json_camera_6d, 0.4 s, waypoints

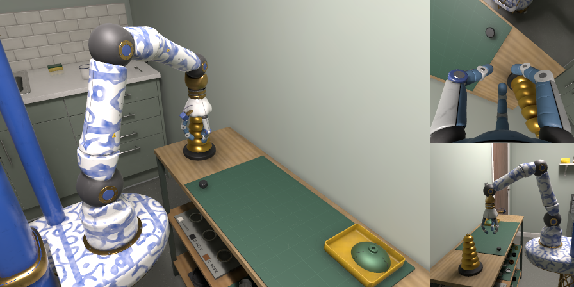R -54 -26 1084, 3 86 51, -56 -41 72, 38, tips 0 -27 146, 23 14 147, -23 13 146. Base. Camera 706, -3 -86 -51
{"arm": {"position": [-0.054, -0.026, 1.084], "rotation": [-0.830, 0.303, -0.468, -0.557, -0.411, 0.722], "gripper": 0.038, "thumb": [0.000, -0.027, 0.146], "index": [0.023, 0.014, 0.147], "middle": [-0.023, 0.013, 0.146]}, "base": [0.000, 0.000, 0.000]}

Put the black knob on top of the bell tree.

{"arm": {"position": [-0.046, 0.110, 1.084], "rotation": [-0.889, 0.255, -0.381, -0.457, -0.442, 0.771], "gripper": 0.038, "thumb": [0.000, -0.027, 0.146], "index": [0.023, 0.014, 0.147], "middle": [-0.023, 0.014, 0.146]}, "base": [0.000, 0.000, 0.000]}
